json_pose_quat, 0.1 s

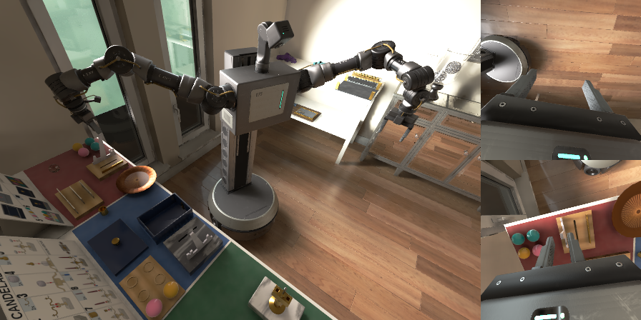R -199 -755 196, -8 19 -98, 93 37 0, 26. L 514 487 234, 0 0 -100, 98 22 0, 90. Camera 891 -631 833, -62 40 -67, 50 86 5
{"right": {"position": [-0.199, -0.755, 0.196], "rotation": [0.088, -0.558, -0.823, -0.057], "gripper": 0.026}, "left": {"position": [0.514, 0.487, 0.234], "rotation": [0.000, -0.624, -0.782, 0.000], "gripper": 0.090}}

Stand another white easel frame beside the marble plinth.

{"right": {"position": [-0.198, -0.755, 0.179]}, "left": {"position": [0.514, 0.488, 0.234], "rotation": [0.000, -0.623, -0.782, 0.000]}}
